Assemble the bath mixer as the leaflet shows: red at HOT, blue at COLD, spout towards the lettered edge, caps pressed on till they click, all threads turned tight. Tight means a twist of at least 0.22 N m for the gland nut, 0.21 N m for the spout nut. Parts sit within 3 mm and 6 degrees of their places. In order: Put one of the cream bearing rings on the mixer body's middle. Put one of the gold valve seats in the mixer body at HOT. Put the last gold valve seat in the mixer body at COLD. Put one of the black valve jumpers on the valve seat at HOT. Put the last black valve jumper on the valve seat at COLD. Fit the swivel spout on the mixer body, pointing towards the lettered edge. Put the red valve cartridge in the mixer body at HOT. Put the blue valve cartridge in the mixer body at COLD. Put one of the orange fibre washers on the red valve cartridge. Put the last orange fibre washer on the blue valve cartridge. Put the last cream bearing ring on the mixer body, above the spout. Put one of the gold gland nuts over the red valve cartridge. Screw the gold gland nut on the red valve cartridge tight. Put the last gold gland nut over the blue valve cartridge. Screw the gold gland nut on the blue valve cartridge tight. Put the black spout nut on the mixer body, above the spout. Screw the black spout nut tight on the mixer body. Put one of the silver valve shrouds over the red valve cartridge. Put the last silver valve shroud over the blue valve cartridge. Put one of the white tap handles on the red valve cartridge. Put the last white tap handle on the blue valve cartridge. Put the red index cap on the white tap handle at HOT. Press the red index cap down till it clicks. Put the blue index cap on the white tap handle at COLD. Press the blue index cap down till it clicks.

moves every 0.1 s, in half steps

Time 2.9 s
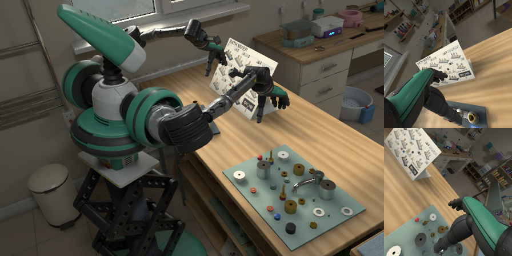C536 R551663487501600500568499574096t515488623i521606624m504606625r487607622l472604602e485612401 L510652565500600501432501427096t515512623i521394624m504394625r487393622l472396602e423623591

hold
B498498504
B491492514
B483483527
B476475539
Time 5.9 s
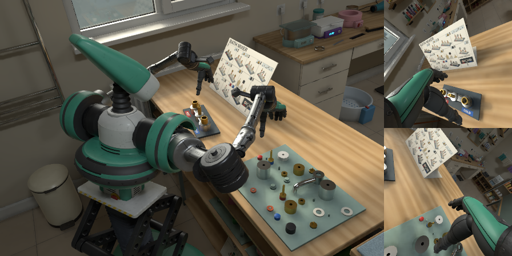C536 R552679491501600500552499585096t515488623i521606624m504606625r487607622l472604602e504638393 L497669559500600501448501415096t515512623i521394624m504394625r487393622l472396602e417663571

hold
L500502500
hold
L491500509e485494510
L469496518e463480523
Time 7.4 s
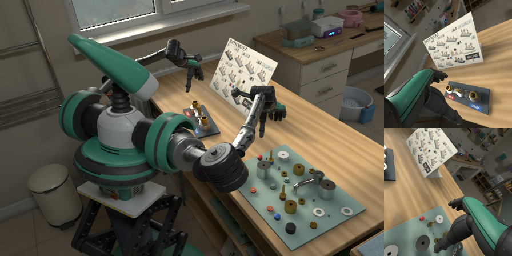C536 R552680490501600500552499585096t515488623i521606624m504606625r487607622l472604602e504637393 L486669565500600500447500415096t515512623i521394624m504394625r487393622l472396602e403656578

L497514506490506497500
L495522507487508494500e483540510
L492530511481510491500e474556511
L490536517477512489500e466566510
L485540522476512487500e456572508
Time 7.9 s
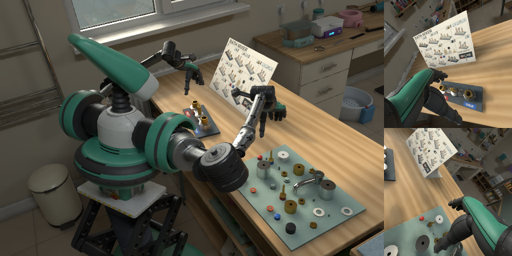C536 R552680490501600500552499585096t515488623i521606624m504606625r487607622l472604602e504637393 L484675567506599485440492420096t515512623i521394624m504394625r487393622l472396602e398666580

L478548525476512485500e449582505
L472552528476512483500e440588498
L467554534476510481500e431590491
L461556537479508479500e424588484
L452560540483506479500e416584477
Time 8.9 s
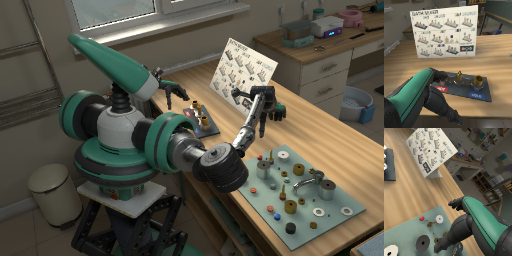C536 R552680490501600500552500585096t515488623i521606624m504606625r487607622l472604602e504638393 L462703583533587462430496429096t515512623i521394624m504394625r487393622l472396602e359703570

L436546524507498493500e421522455
L441542520509498495500e427512456
L446536515510500497500e435504461
L452528510510500497500e446498466
L461522507508500499500
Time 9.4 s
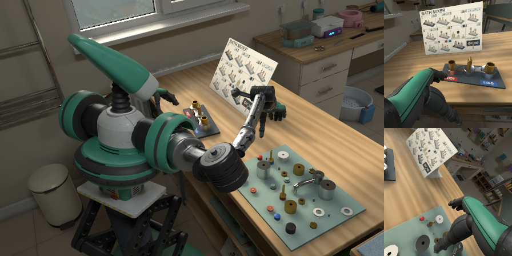C536 R552680490501600500552500585096t515488623i521606624m504606625r487607622l472604602e504637393 L449712588537588469430504429096t515512623i521394624m504394625r487393622l472396602e342706559

L471518504506500501500
L479512503506502501500
L488506500
L494502499
hold
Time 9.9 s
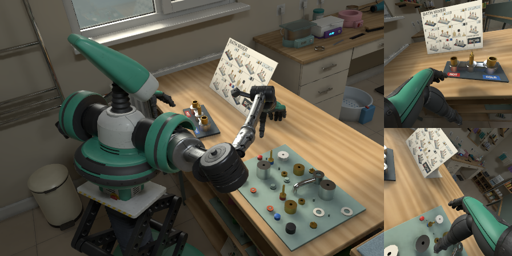C536 R552680490501600500552499585096t515488623i521606624m504606625r487607622l472604602e504638393 L445714588536589472429506430096t515512623i521394624m504394625r487393622l472396602e336705556

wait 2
Rm500499500
Ri498500500m500488501r500494501l500499500
Ri496500500m500457488r500467498l502482507
Ri495500500m502442464r502438474l505451500
Rm502456455r502445453l507438474
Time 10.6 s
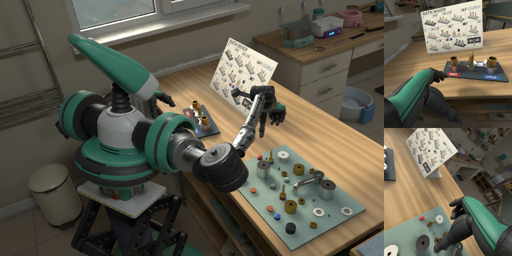C536 R552680490501600500552500585076t515488623i517605624m505553602r487555609l474568608e504638393 L445714588536589472429506429096t515512623i521394624m504394625r487393622l472396602e336705556

Ri498500500m502480465r503470452l505456455
Rm501495485l503484459
Rm500498493l500499480
Rm500500496l500501494
R502498498r500500498l501500498
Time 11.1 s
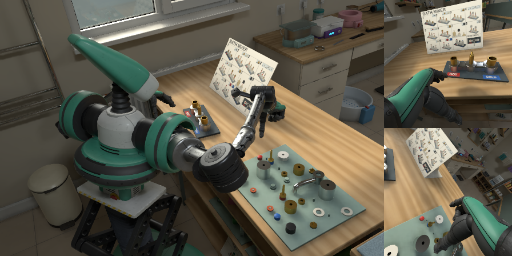C536 R552680490501600500552499585072t515488623i516605624m506543575r490540570l478539561e504638393 L445714588536589472429506429096t515512623i521394624m504394625r487393622l472396602e336705556

R511496495l501501499
R530492488502500498500r500500498
R552488475502502498500r500500498e508518497
R574484460503504496500e511528495
R590484446503504496500r500500498e515534496
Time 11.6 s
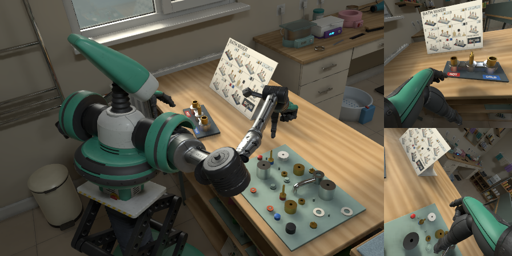C536 R564677484502600502553497585072t515488623i515606624m506544575r490540567l479539560e506641392 L445714588536589472429506429096t515512623i521394624m504394625r487393622l472396602e336705556

R604490431503502496500e516536498
R610496418501502496500e520538501
R612508404e522540503
R609518394e524540505
R602532387498500500500e523540507
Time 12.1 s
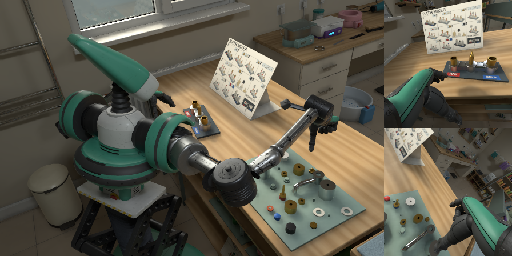C536 R591679462503600503554496584072t515488623i515606624m506544575r490540566l479539560e511650393 L445714588536589472429506429096t515512623i521394624m504394625r487393622l472396602e336705556

R590542387498498502500e527538512
R577550391e523536511
R562554397496496501500e524532513
R549554408496494501500e524528515
R537548420496494501500e520524515
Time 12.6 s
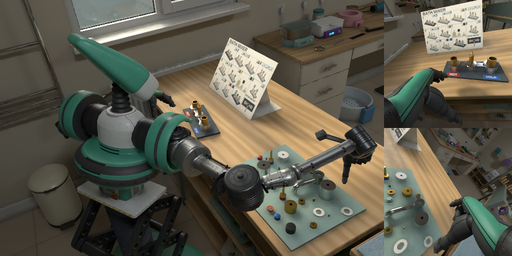C536 R607692436501600501551498586072t515488623i515606624m506544575r490540566l479539560e517659396 L445714588536589472429506429096t515512623i521394624m504394625r487393622l472396602e336705556

R527542433498494502500e516518514
R517532448498496502500e511510510
R509526463e509510507
R505512478498498500500
hold
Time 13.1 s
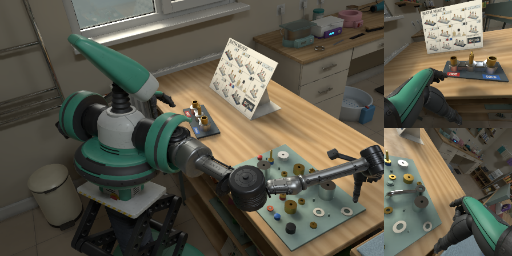C536 R610699426500600500548500588072t515488623i515606624m506544575r490540566l479539560e520663398 L445714588536589472429506429096t515512623i521394624m504394625r487393622l472396602e336705556

hold
R500500502
R500500500
hold
R500504500t500505501i500495501
R498512502t500511501i500490501
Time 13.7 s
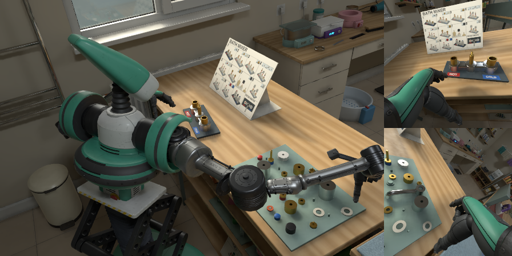C536 R610699426500600500548500588070t515489623i515604624m506544575r490540566l479539560e520663398 L445714588536589472429506429096t515512623i521394624m504394625r487393622l472396602e336705556

R496520501t500512501i500489501
R496524501t500511500i500487496
R496528501t500510494i500487488
R496532501t500512487i500486483
R496536501t500511484i500493489
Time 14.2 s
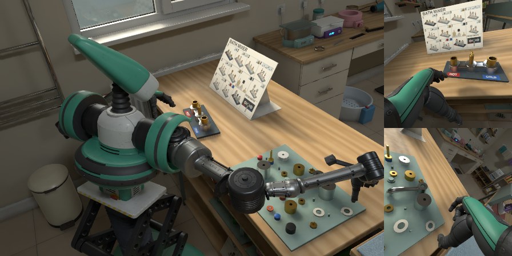C536 R610705427500600500548500588038t515509619i516581614m506544575r490540566l479539560e518664397 L445714588536589472429506429096t515512623i521394624m504394625r487393622l472396602e336705556

R496542501t500504491i501497494
R495544503t500501497i500501500
R494544503t500503499i500497499m500500498l500500499
R494540501t500502497i500499499m500500499
R496536501t500502500i500498499
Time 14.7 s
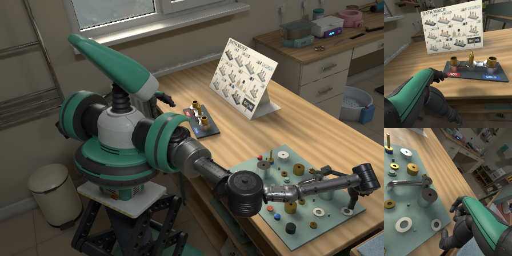C536 R608716428500600500548500588029t516516609i516577608m506544574r490540566l479539559e517665396 L445714588536589472429506429096t515512623i521394624m504394625r487393622l472396602e336705556

R498532502t501508497i501493497m500500498r500501498l500500498
R498528502t500500499i500501500m500500501r500501500l500500501
R500524500r500500501
R500520500t500496500
R500518500
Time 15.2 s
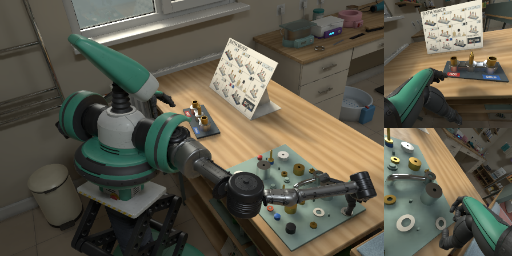C536 R608723428500600500548500588028t516517607i516577608m506544574r490540566l478539560e517667396 L445714588536589472429506429096t515512623i521394624m504394625r487393622l472396602e336705556

R500516500
R500512500
hold
hold
hold
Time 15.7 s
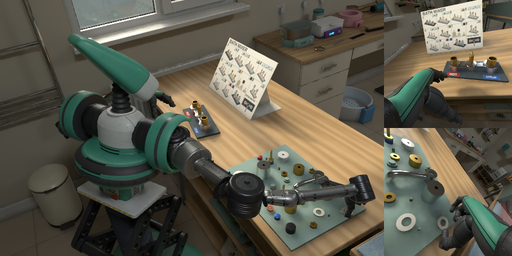C536 R608725428500600500548500588029t516516607i516577608m506544575r490540566l478539560e517667396 L445714588536589472429506429096t515512623i521394624m504394625r487393622l472396602e336705556

R498506498
R498516498500498500500
R498528498
R500532500
R498528500
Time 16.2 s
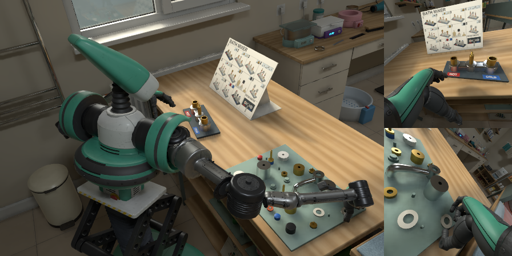C536 R608731428500600500547500588029t516516607i516577608m506544575r490540566l478539560e518668397 L445714588536589472429506429096t515512623i521394624m504394625r487393622l472396602e336705556

R500516500
R500506500
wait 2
Rt500503499i500497500
Rt501505499i501495500
Rt501506499
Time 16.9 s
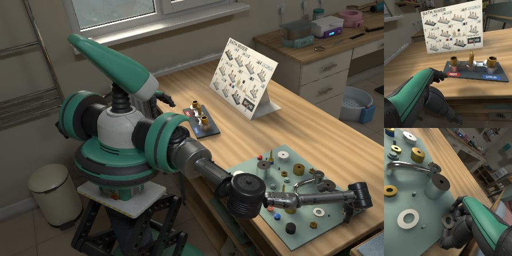C536 R608732428500600500547500588026t516519606i516575607m506544575r490540566l478539560e518668397 L445714588536589472429506429096t515512623i521394624m504394625r487393622l472396602e336705556

Rt501504500i501495500
Ri500496501
Ri500496501
Rt500501500i500496501
Rt500503500i500495500
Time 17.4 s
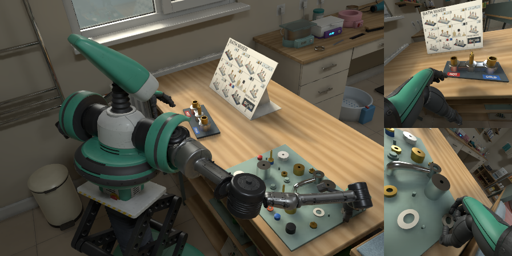C536 R608732428500600500547500588018t517523606i517569607m506544575r490540566l478539560e518668397 L445714588536589472429506429096t515512623i521394624m504394625r487393622l472396602e336705556

Rt500504500
Rt500501500i500499500m500500499r500500499l501500499
Rt500503499i500497499m500500497r500500497l501500497
hold
Rt500504499i500495499m500500497r500500497l501500497
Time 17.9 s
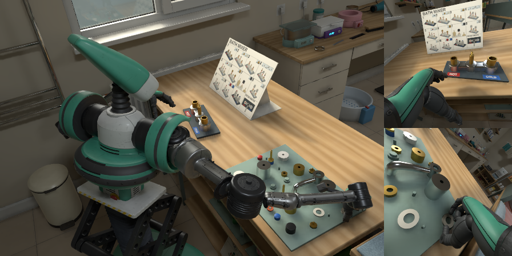C536 R608732428500600500547500588017t517524607i517568607m506544572r490540564l479539557e518668397 L445714588536589472429506429096t515512623i521394624m504394625r487393622l472396602e336705556

Rm500500497r500500497l500500498
Rm500500497l500500498
Rm500500497r500500497l500500498
hold
Ri501496499m500500497r500501498l501501498
R500500498
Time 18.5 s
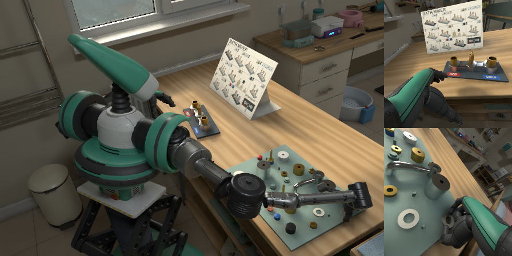C536 R608732428500600500547500588017t517524607i517568608m506544567r490540560l479540554e518668397 L445714588536589472429506429096t515512623i521394624m504394625r487393622l472396602e336705556

R500494498
R500482500m500501498r500501499l500501499
R500472502
R498462502
R495452503500498500500r500501499
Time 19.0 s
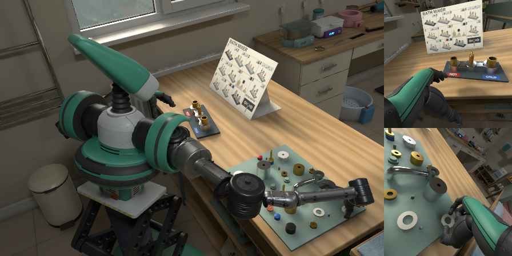C536 R608727428500600500547500588017t517524607i518568608m506545564r490541558l479541553e517667396 L445714588536589472429506429096t515512623i521394624m504394625r487393622l472396602e336705556

R488438515500496500500
R478426531500494502500
R461430551500492502500
R446446571500492502500
R434466586500490502500e470496480
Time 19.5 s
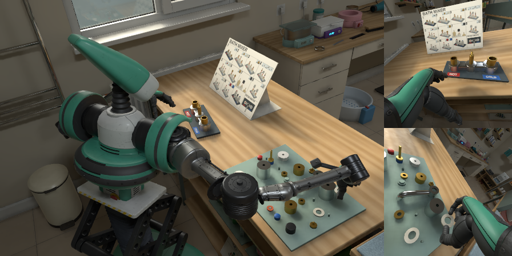C536 R601712437500600500543500591017t517524607i518568608m506545564r490542558l479541552e513664393 L445714588536589472429506429096t515512623i521394624m504394625r487393622l472396602e336705556

R429482591500490502500
R427488593500490502500
R427492593500490502500
R427492593502488502500
R427492593502488502500
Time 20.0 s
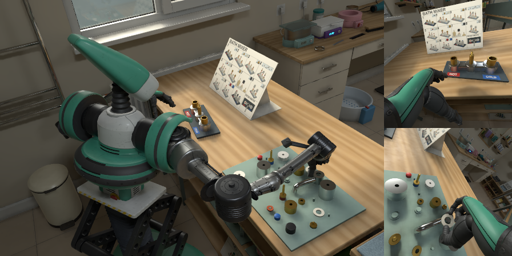C536 R583708460499600498534502594017t517524607i518568608m506545564r490542558l479541552e509662390 L445714588536589472429506429096t515512623i521394624m504394625r487393622l472396602e336705556

R427492593500486502500e509498505
R427490593500486502500e517502510
R427490595500486502500
R427492593500488502500
R427492593500486502500
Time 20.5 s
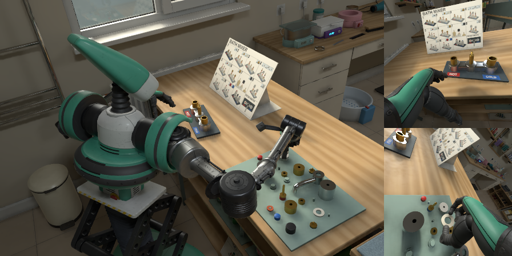C536 R565706484498600497524503597017t517524607i518568608m506545564r490542558l479541552e513661393 L445714588536589472429506429096t515512623i521394624m504394625r487393622l472396602e336705556

R427492593502486502500
R427492593502486502500
R427492593500486502500
R427490593500486502500
R427490593500486502500
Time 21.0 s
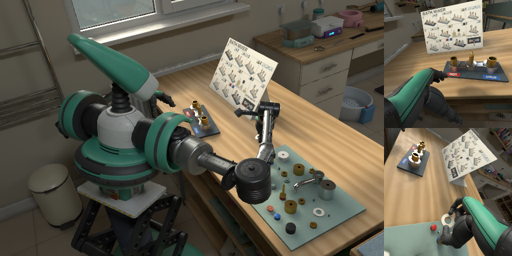C536 R546704507497600496512504599017t517524607i518568608m506545564r490542558l479541552e525660404 L445714588536589472429506429096t515512623i521394624m504394625r487393622l472396602e336705556

R427492591500486502500
R427492591502486502500
R427490593502488502500t501503498
R427490593500488502500
R427492593500488502500
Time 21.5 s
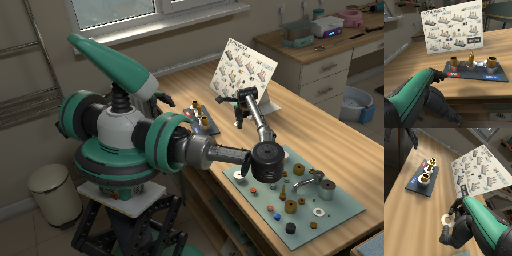C536 R528702530496600495500505600017t518525607i518568608m506545564r490542558l479541552e538663425 L445714588536589472429506429096t515512623i521394624m504394625r487393622l472396602e336705556

R427492591502488502500e532506607
R429490591502488500500e523500610
R429490591500488500500e515498615
R427490593500488502500e506500616
R427492593502490502500
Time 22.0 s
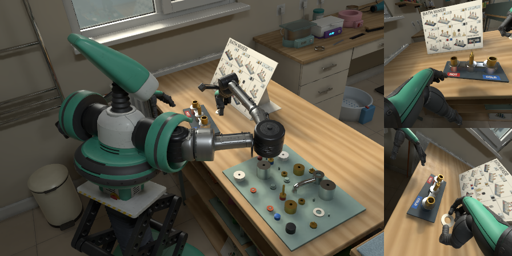C536 R510700554495600494490505599017t518525606i517568608m506545564r490542558l479541552e544664453 L445714588536589472429506429096t515512623i521394624m504394625r487393622l472396602e336705556

R427494593502490500500
R429492593502492500500
R431494590502492500500
R436500582502494502500e467496592
R446512567502494500500e470498571
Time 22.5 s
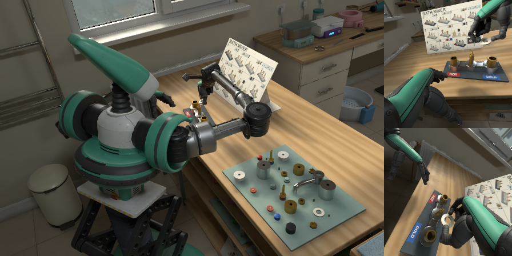C536 R492699576495600493482506598017t518525606i517568608m506545564r490542558l479541552e538664481 L445714588536589472429506429096t515512623i521394624m504394625r487393622l472396602e336705556

R463526547502496500500
R480536526
R493534509
R500524502
R502512498
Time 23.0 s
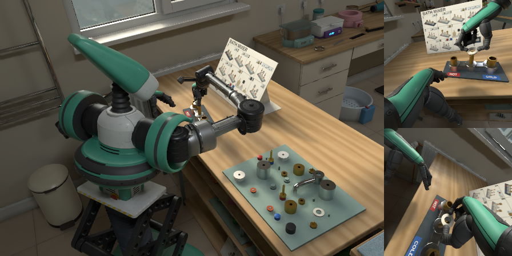C536 R487706583495600494480505598017t518525606i517568608m506545564r490542558l479541552e535666488 L445714588536589472429506429096t515512623i521394624m504394625r487393622l472396602e336705556

hold
hold
hold
R504500501502500514500
R508500501504500529500
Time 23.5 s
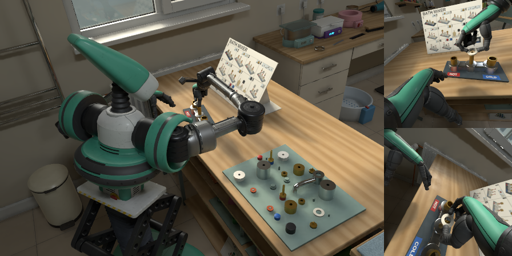C536 R487706583489599495480503598017t518525606i517568608m506545564r490542558l479541552e535667487 L445714588536589472429506429096t515512623i521394624m504394625r487393622l472396602e336705556

R514500502503500539500
R514500502503500537500
R510500501503500525500
hold
hold
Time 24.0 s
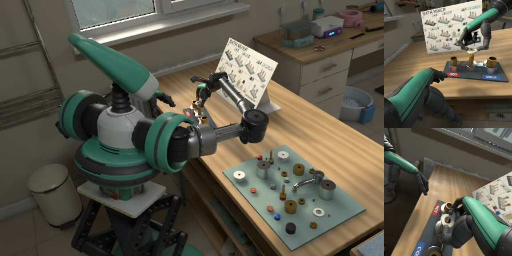C536 R489706584469595497480497598017t518525606i517568608m506545564r490542558l479541552e537673482 L445714588536589472429506429096t515512623i521394624m504394625r487393622l472396602e336705556

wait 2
R500502500
R500506500
R498512500
R498518500
R500518500
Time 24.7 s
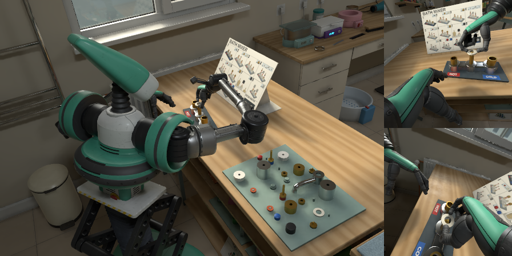C536 R489709584469595497480497598017t518525606i517568608m506545564r490542558l479541552e537674482 L445714588536589472429506429096t515512623i521394624m504394625r487393622l472396602e336705556

R500514500
Rt499503499i500495497
R500502498
hold
hold
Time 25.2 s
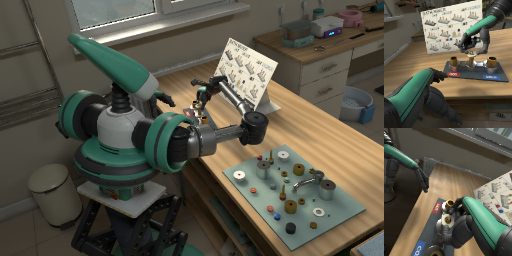C536 R489711584469595497480497598017t518524607i517568607m506545564r490542558l479541552e537675482 L445714588536589472429506429096t515512623i521394624m504394625r487393622l472396602e336705556

hold
hold
R500500500498500502500
R500500502495500503500
R498504502495500503500
R500508500
